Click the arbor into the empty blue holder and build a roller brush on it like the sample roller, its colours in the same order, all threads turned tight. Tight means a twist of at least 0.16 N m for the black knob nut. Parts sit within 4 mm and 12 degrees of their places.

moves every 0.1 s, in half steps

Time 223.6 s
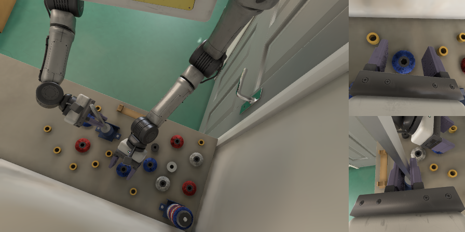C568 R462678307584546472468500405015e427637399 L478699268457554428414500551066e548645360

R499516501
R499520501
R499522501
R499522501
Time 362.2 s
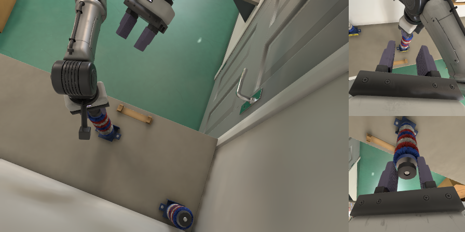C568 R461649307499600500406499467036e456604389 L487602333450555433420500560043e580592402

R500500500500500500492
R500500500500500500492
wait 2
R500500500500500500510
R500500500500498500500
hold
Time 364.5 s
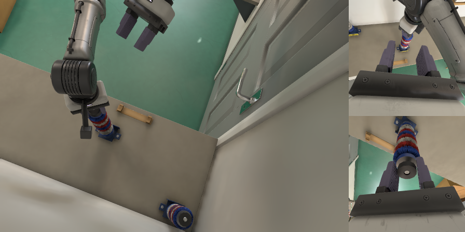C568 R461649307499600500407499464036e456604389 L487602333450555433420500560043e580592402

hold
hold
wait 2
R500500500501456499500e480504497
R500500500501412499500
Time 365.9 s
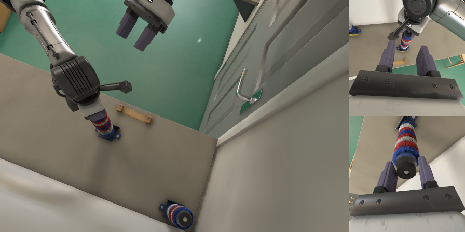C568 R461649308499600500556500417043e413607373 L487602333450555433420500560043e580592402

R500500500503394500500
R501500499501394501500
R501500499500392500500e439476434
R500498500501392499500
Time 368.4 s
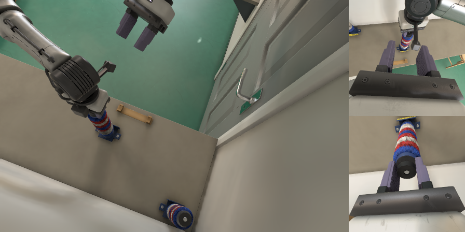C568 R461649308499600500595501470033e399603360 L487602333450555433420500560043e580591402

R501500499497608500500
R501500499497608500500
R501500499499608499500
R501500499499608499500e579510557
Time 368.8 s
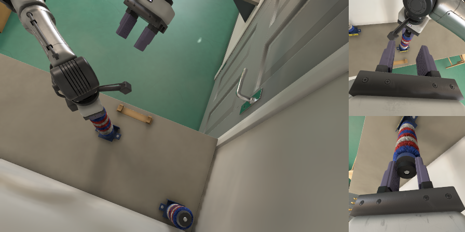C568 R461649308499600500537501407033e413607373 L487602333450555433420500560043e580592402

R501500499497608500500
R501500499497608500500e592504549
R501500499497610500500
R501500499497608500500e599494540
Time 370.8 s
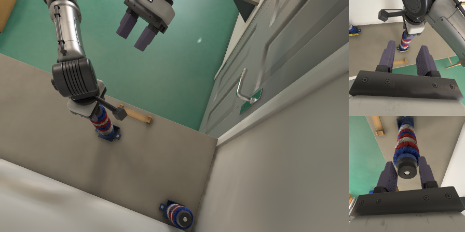C568 R461649307499600500471499404043e433607384 L487602333450555433420500560043e580591402

R499502499503392500500e387500443
R500500500503392500500
R499500499501392499500e407490438
R500500500501392499500
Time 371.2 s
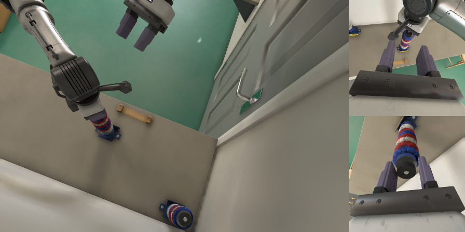C568 R461649308499600500556501417043e412607373 L487602333450555433420500560043e580591402

R500500500501392499500
R500500500501392499500
R500500500501392499500e439476434
R500500500500392500500
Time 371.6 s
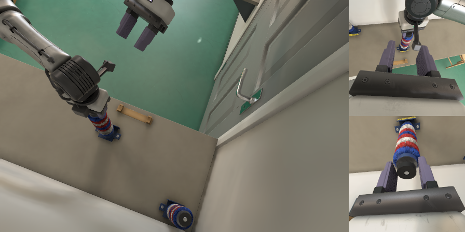C568 R461649308499600500596501473043e398603359 L487602333450555433420500560043e580592402

R500500497500394500500
R501500499501392499500
R500500500501392499500
R500498500501392499492
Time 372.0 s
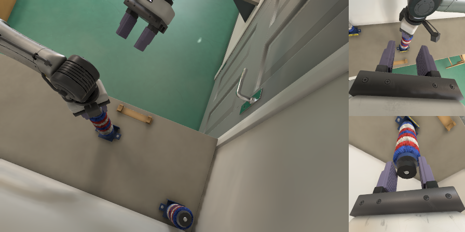C568 R461649308499600500582501557043e390597347 L487602333450555433420500560043e580592402

R500498500501392501500
R501500499501400501500
R500500500500436500500
R500500500
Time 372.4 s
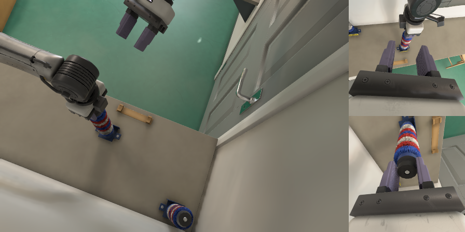C568 R461649307499600500538501592035e386592337 L487602333450555433420500560043e580592402

R500500500501496499492
R500500500
hold
hold
R500500500500546500492e507510516
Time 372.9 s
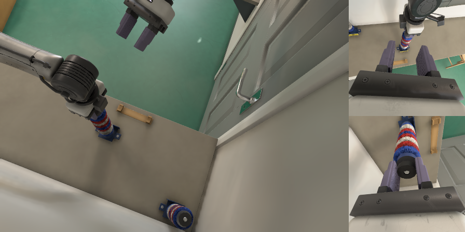C568 R461649308499600500536500593032e385592337 L487602333450555433420500560043e580592402

R500500500500590500500
R500500500500608500500
R500500500500608500500 L500500500
R500500500499608501500
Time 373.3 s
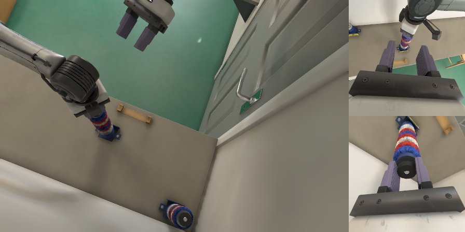C568 R461649308499600500588500547032e390597347 L487602333450555433420500560043e580592402

R501500499499608501500
R501500499500608500500
R501500499499608501500
R501500499499608501500e550520561
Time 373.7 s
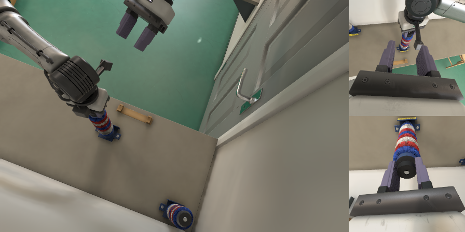C568 R461649308500600501598501480032e399603360 L487602333450555433420500560043e580592402

R501500499497608500500
R501500499499608501500
R501500499499608501500
R501500499499608501500e578514558
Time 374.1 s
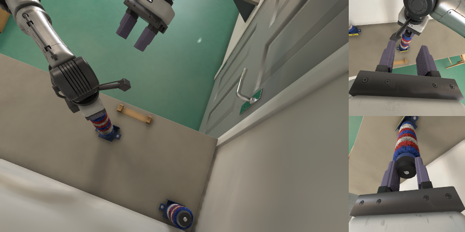C568 R461649307499600501554501416032e412607373 L487602333450555433420500560043e580591402

R501500499499608501500
R501500499499608499500e589506549
R501500499499608499500
R501500499499608501500e600494538
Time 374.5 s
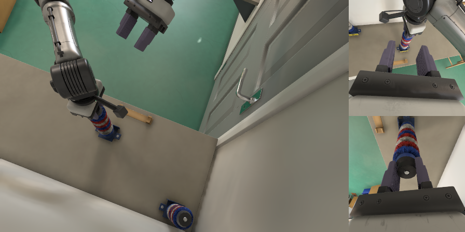C568 R461649308500600500478500402032e431608383 L487602333450555433420500560043e580592402

R501500499499608501511
R501500499497608500500e605484525
R501500499497600500500
R501500499499564501500
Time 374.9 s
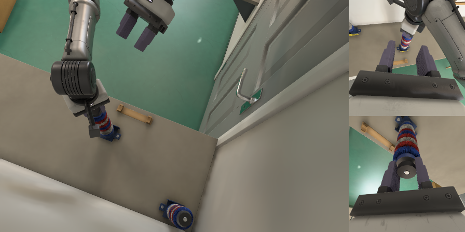C568 R461650308500600500411500455032e453605389 L487602333450555433420500560043e580591402

hold
R499500499
hold
hold
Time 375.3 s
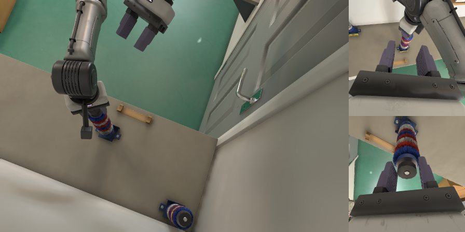C568 R461650308499600500407499464043e457604389 L487602333450555433420500560043e580591402

hold
hold
R501500499500498500492
hold
R499500499500498500500
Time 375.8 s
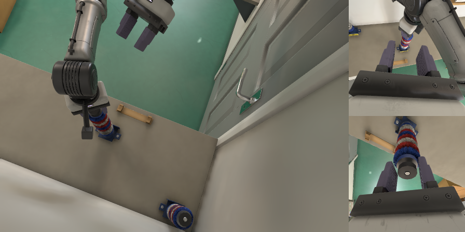C568 R461650307499600500407499463039e457604389 L487602333450555433420500560043e580591402

hold
R500500500500500500492
hold
R500500500500500500492
hold
R500500500500500500492
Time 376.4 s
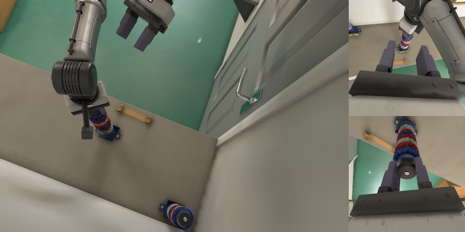C568 R461650307499600500407499463031e456604389 L487602333450555433420500560043e580591402

hold
hold
R500500500500498500512
hold
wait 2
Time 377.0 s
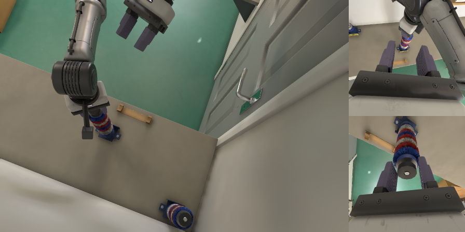C568 R461650307499600500408499462043e456604389 L487602333450555433420500560043e580591402

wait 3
R500500500500498500492
R500500500500496500500
hold
hold
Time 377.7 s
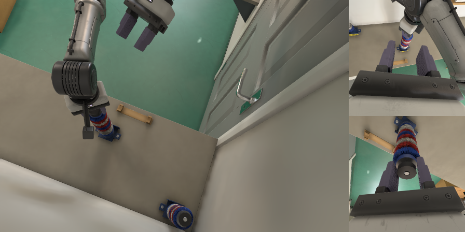C568 R461650307499600500408499460035e456604389 L487602333450555433420500560043e580591402

R501498501500500500492
hold
R500498500501500499492
hold
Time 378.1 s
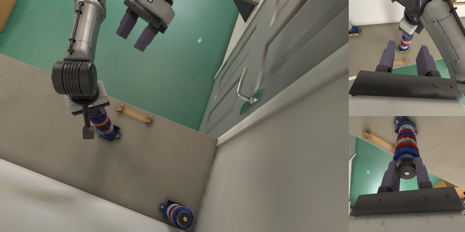C568 R461650307499600500408499460031e456604389 L487602333450555433420500560043e580591402

R500498500500500500492
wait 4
R501498501
hold
hold
R501498501500498500512
hold
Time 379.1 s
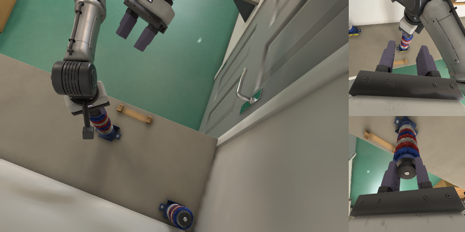C568 R461650307500600500408500460031e456604389 L487602333450555433420500560043e580591402

R501498501500498500500
hold
hold
hold
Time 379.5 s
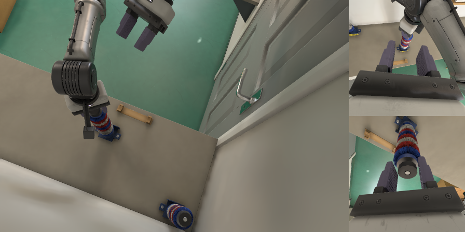C568 R461649308500600500409500459043e456604389 L487602333450555433420500560043e580591402

hold
hold
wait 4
R500502500500456500500e446512494
R499502499500412500500
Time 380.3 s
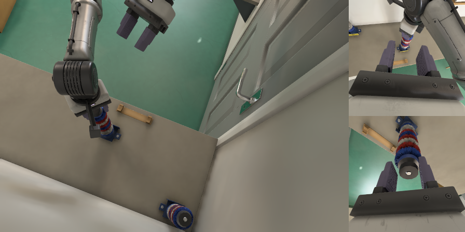C568 R461650308499600500419500441043e452605389 L487602333450555433420500560043e580591402

R494500500500392500500e388518476
R500500500501390499500
R500500500501390499500e394506462
R499500499501392499500
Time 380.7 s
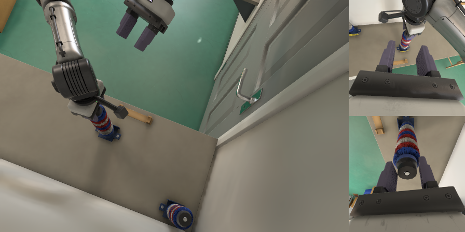C568 R461650307500600500486500401043e429608383 L487602333450555433420500560043e580592402

R499500499500392500500e404496449
R500500500500392500500
R500500500501392499500
R500500500501392499500e424484438
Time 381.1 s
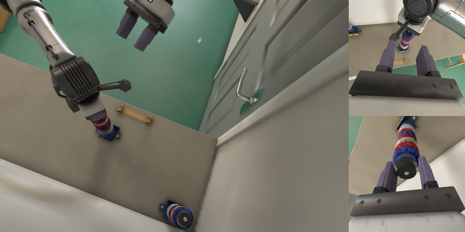C568 R461650308499600500560500420043e411606372 L487602333450555433420500560043e580591402

R500500500501392499500
R499500499501392499500
R501500499501392499500
R501500499500392500500
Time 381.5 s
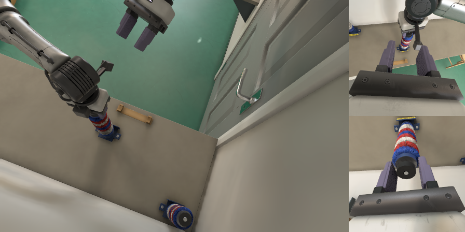C568 R461650307500600500597500478043e397602358 L487602333450555433420500560043e580591402

R500500500500392500500e456472434
R500500500501394499500
R499500499503394500500
R500500500501392501492
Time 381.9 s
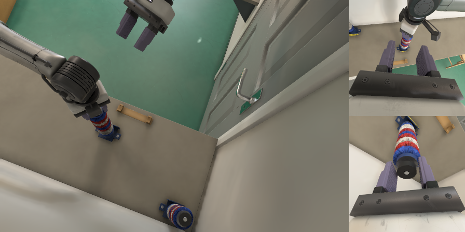C568 R461650307499600500585500553043e389596345 L487602333450555433420500560043e580591402

R500500500500392500500
R500500500501398499500
R499500499501436499492
R500500500500476500492
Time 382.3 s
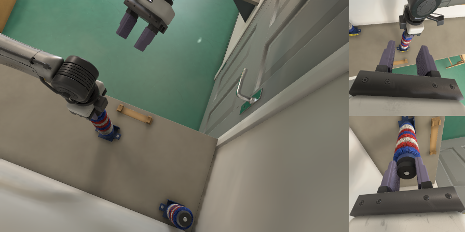C568 R461650308499600500532500595032e385591335 L487602333450555433420500560043e580591402

R500500497500496500492
hold
R500500497500502500492
hold
hold
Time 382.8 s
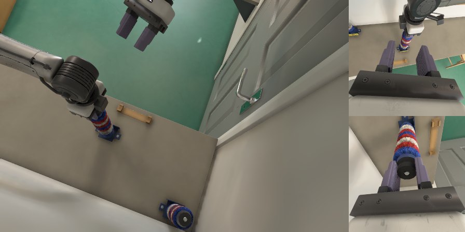C568 R461650308499600501531500595031e385591335 L487602333450555433420500560043e580591402

R501500499500544500500
R501500499499588501500
R501500499497610500500
R501500499499610499500e523526554
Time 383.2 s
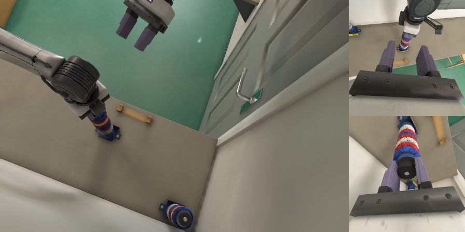C568 R461650308499600501573500568031e388595343 L487602333450555433420500560043e580591402

R501500499499610501500
R501500499499610501500
R501500499497610500500
R500500497497610500500
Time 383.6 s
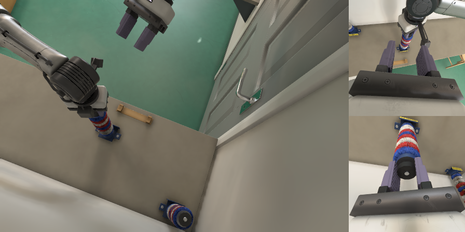C568 R461650308500600501600500495031e395601355 L487602333450555433420500560043e580592402

R501500499499610501500
R501500499499610501500e557522559
R501500499499608501500
R501500499499608501500
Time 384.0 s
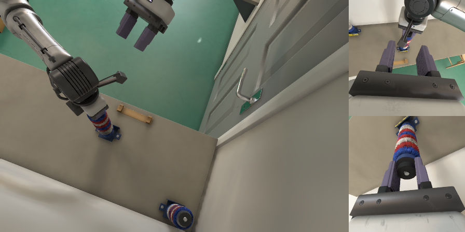C568 R461650308500600501567500425031e406605368 L487602333450555433420500560043e580592402

R501500499499610501500
R501500499499610501500e586512555
R501500499499610501500
R501500499499608501500
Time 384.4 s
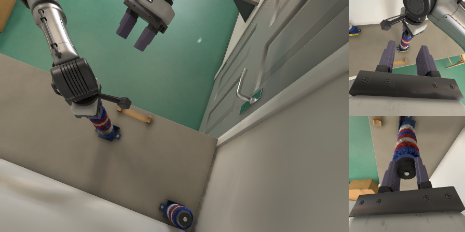C568 R461650308500600500493500400031e424608380 L487602333450555433420500560043e580592402

R501500499500608500500e600496538
R501500499500610500512
R501500499500610500500e607486525
R501500499500602500500
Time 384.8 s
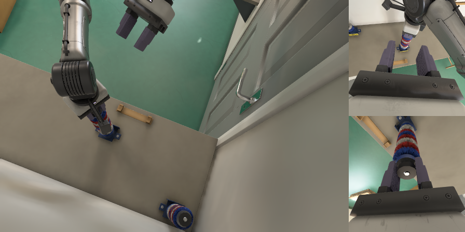C568 R461650307500600500424500435036e446606388 L487602333450555433420500560043e580591402

R500500500501564501500
R500500500501524501500
hold
hold
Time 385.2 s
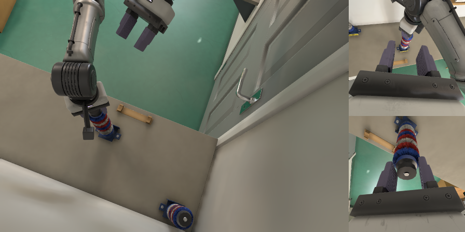C568 R461650307500600501408500460043e455605389 L487602333450555433420500560043e580591402

hold
hold
hold
R500500500500458500500e472506500
R500500500500414500500e442512496
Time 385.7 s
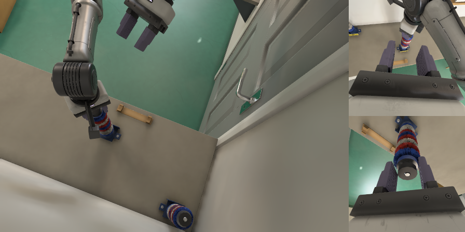C568 R461650307499600500419500442043e453605388 L487602333450555433420500560043e580591402

R497498500500396500500
R500498500499396499500
R500500500500396497500e397510470
R500500500501396499500
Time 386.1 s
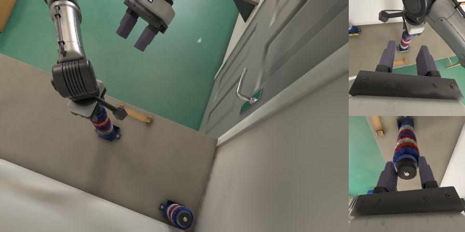C568 R461650307500600500473500404043e434608385 L487602333450555433420500560043e580592402

R499500499500396500500e390500446
R501500501501396499500
R499500501501396499500e408490439
R500500500501396499500
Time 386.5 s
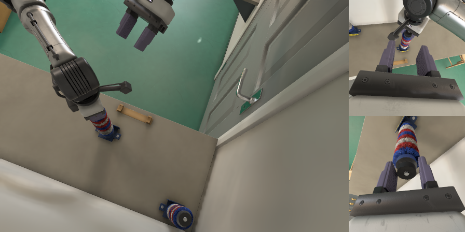C568 R461650308500600500547500412043e413607373 L487602333450555433420500560043e580592402

R499500499500396500500
R500500500501396499500
R501500501501396499500
R500500500501396499500
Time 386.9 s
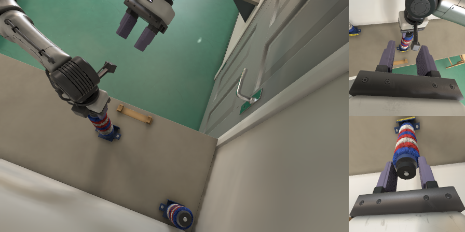C568 R461650308500600500598500478043e399603361 L487602333450555433420500560043e580592402

R499498499500396500500e453474434
R500498497500396500500
R500500500501396499500
R501500501501396499492
